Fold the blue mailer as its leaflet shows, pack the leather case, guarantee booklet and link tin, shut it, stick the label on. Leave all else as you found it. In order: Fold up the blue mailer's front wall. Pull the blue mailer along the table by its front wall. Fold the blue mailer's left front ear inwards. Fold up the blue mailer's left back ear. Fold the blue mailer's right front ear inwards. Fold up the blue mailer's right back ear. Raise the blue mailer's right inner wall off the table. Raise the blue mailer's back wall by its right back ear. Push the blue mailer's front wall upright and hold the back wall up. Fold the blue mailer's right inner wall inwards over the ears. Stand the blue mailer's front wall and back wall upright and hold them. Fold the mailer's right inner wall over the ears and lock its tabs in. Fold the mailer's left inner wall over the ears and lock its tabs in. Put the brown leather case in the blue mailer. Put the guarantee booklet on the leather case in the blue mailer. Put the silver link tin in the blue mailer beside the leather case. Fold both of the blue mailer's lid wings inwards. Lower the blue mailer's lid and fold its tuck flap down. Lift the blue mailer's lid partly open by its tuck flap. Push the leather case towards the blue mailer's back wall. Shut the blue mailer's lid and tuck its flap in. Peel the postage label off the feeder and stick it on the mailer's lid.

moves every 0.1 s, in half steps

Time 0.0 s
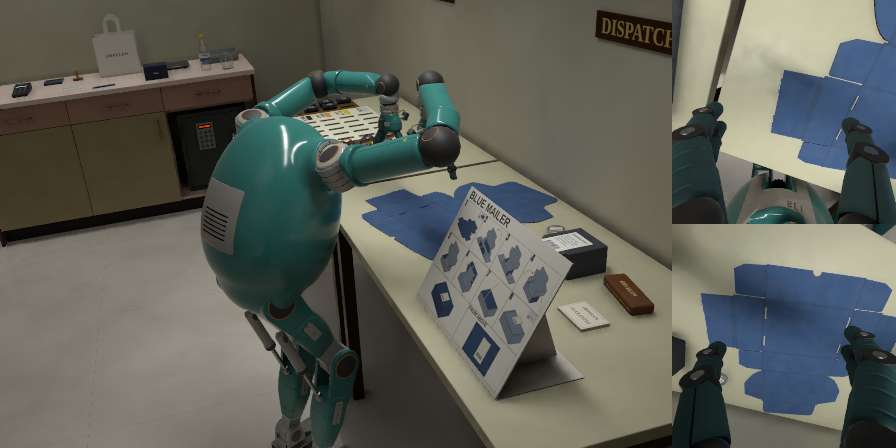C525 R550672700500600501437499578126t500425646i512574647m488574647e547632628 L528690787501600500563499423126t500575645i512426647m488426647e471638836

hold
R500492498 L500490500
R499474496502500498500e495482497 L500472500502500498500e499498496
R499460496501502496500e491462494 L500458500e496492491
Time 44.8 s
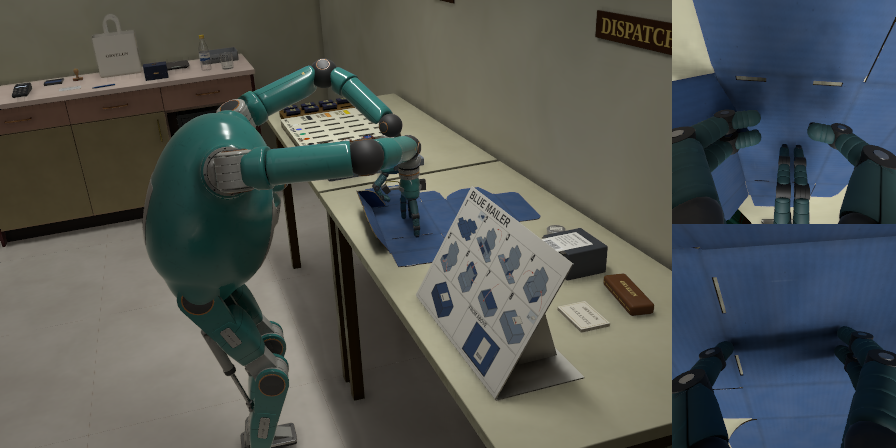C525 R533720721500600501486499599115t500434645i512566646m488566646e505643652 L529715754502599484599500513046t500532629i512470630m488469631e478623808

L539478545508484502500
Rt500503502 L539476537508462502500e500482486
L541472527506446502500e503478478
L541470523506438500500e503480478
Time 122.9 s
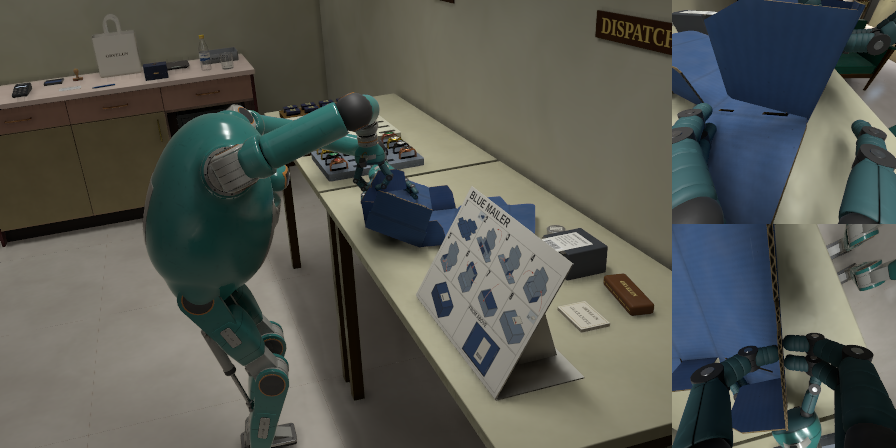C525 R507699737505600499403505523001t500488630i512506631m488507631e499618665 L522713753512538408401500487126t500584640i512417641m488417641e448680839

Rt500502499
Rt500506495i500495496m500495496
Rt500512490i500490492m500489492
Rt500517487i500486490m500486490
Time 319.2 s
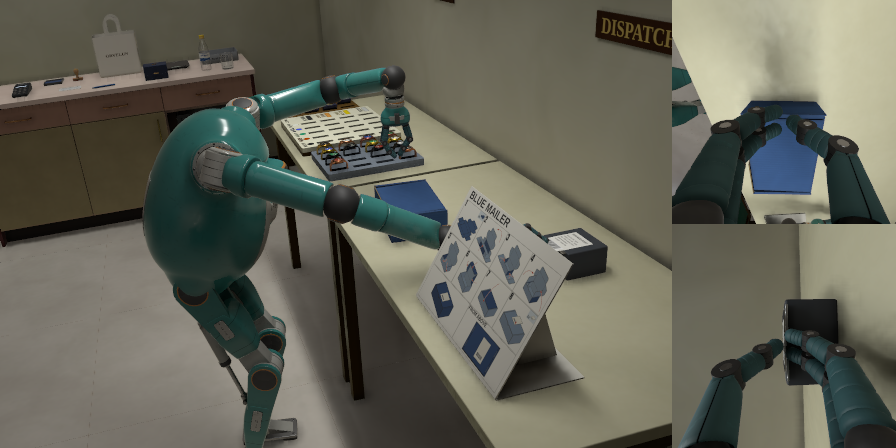C525 R610705643598506484493600498000t500491645i512508647m488508647e488666636 L531681769500600500600500509004t500511646i512490647m488490647e482640823

Rt500502499i500498499m500498499
Rt500506496i500495497m500495497
Rt500511494i500492496m500491496
Rt500512494i500491496m500491496
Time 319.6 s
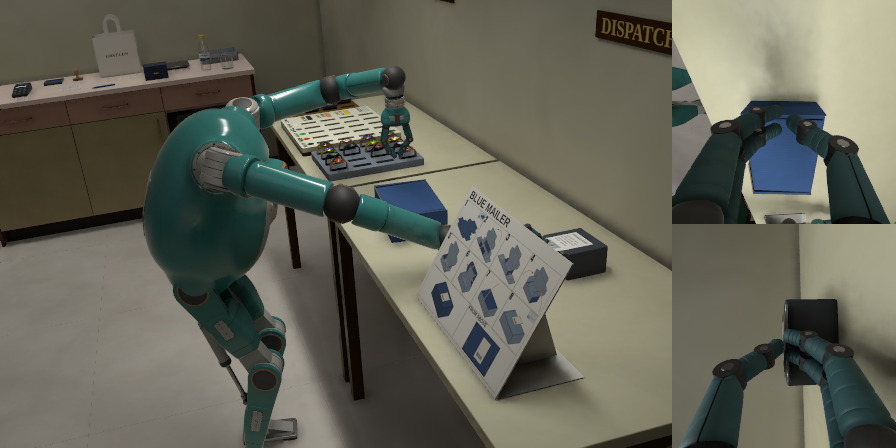C525 R610705643598506484493600498000t500493645i512507646m488506646e488666637 L531681769500600500600500509004t500511646i512490647m488490647e482640823

Rt500511495
Ri500491496
R498496500
R496486501
R492476499
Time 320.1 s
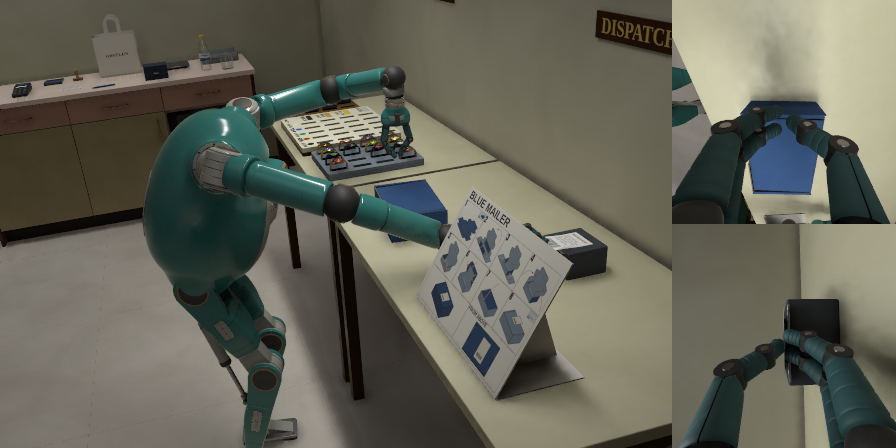C525 R610704643598506484493600498000t500494645i512507646m488506646e488665636 L531681769500600500600500509004t500511646i512490647m488490647e482640823

R488470498500500502500
R487464496501500504500
R487456496499500506500
R483452496499500506500
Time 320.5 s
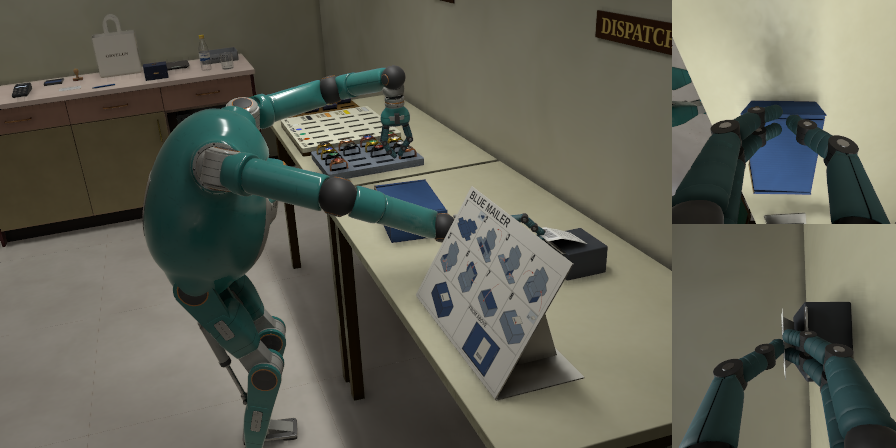C525 R607696642598509484491600497000t500494645i512506646m488506646e486657629 L531681769500600500600500509004t500511646i512490647m488490647e482640823

R481450494499500506500e488442471
R483458494499500506500e489450477
R492476497
R498498500
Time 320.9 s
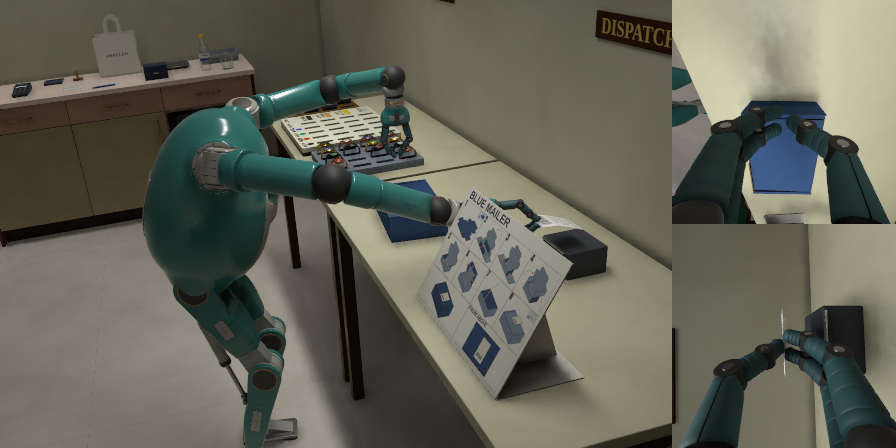C525 R604688641598512484487599496000t500494645i512506646m488506646e484648624 L531681769500600500600500509004t500511646i512490647m488490647e482640823

hold
hold
hold
R470500534500502502500
